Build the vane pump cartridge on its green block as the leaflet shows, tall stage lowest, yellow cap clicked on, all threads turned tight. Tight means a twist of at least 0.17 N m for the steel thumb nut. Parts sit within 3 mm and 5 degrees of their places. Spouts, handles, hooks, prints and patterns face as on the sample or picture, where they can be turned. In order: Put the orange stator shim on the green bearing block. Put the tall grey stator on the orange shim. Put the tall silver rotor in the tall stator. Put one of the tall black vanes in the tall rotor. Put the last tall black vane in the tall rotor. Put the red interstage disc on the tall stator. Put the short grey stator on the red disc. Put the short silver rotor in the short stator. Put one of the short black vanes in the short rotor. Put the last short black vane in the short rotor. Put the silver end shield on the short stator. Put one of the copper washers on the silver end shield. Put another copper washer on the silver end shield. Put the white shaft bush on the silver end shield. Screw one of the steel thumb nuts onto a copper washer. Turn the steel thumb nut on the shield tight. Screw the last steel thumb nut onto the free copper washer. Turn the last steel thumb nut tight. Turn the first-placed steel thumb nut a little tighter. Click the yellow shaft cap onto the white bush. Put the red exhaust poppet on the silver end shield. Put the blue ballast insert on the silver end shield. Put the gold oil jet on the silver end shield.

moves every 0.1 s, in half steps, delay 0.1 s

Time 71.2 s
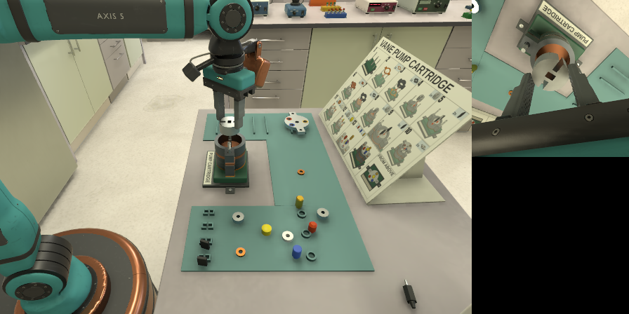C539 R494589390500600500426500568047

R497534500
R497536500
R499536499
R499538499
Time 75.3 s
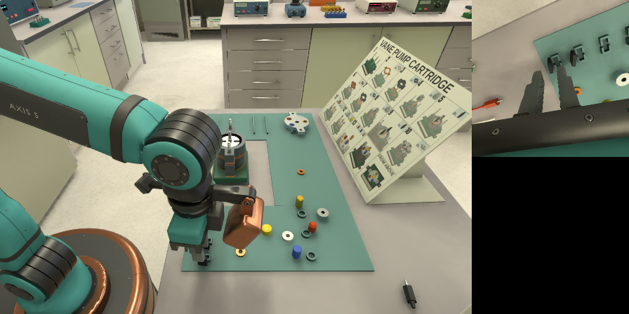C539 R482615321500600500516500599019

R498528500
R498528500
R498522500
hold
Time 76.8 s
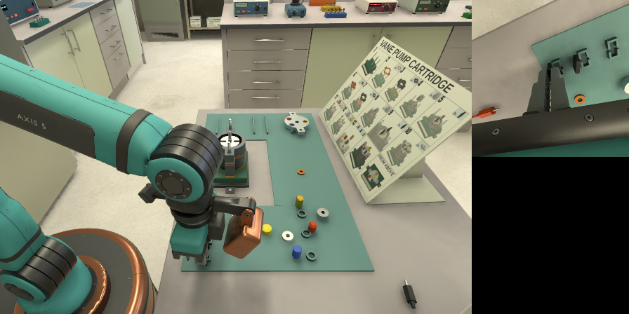C539 R482620321500600500516500599004

R507424539500498500500
R516424570500496500500
R522430600500494500500
R529438617500492500500
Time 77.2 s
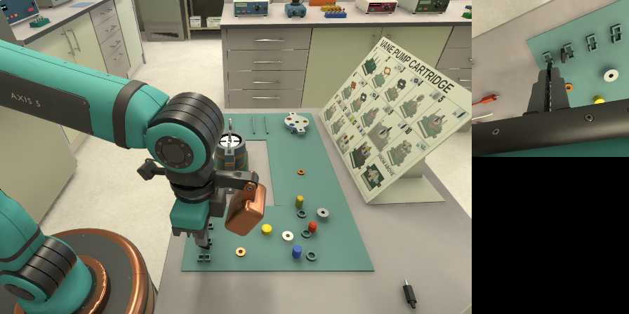C539 R483609327500600500516500599004

R529442625500492500500
R529442627502490500500
R530442627502492500500
R530442627502492500500
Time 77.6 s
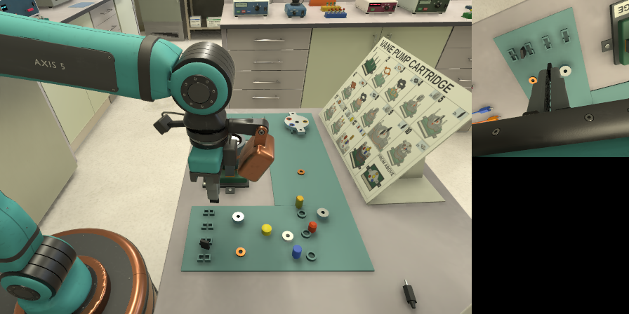C539 R488599346500600499511501599004

R531442628502492500500
R529444628502492500500
R530448628502492500500
R530456630502492500500
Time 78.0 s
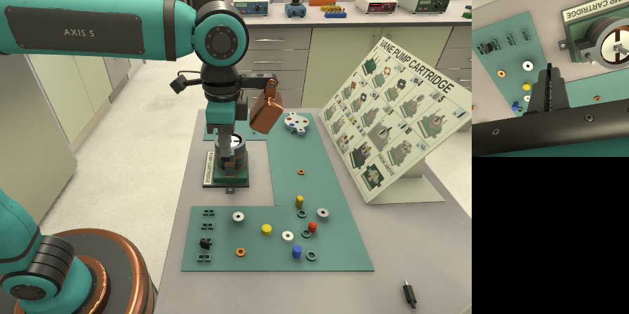C539 R493590366500600499506501600004

R531468627502492500500
R522494597502492500500
R514518562
R505522530
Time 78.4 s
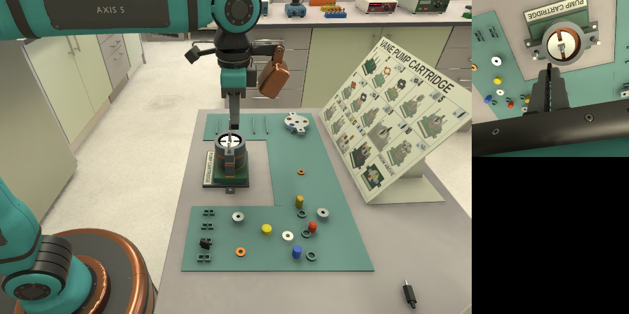C539 R498585386500600499502501600004

hold
R498504504500500500500
hold
hold
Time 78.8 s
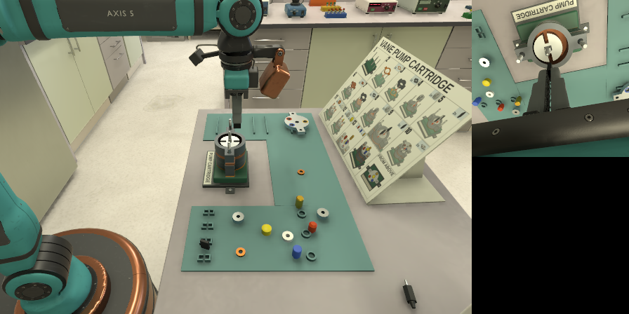C539 R499588390500600500501500600004

hold
R500498498500500504500
R500498498500500506500
R500498498502500510500
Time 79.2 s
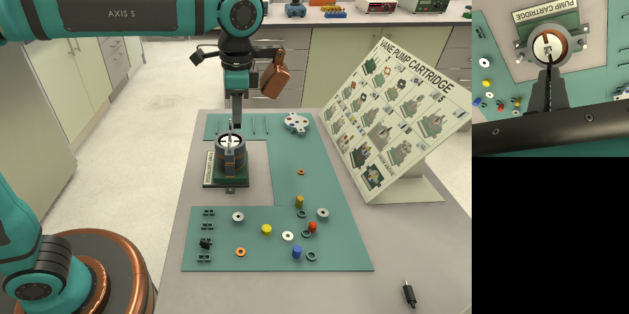C539 R499588390499600500501500600004

R500498500502500510500
R500496500502500512500
R498498498500500510500
R498498498500500508500
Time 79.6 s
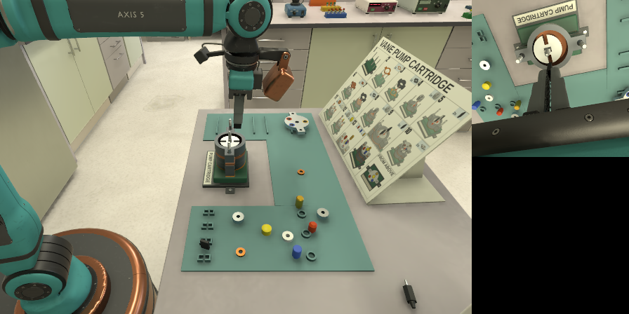C539 R499588390493600501501499600004

hold
hold
hold
R498516500
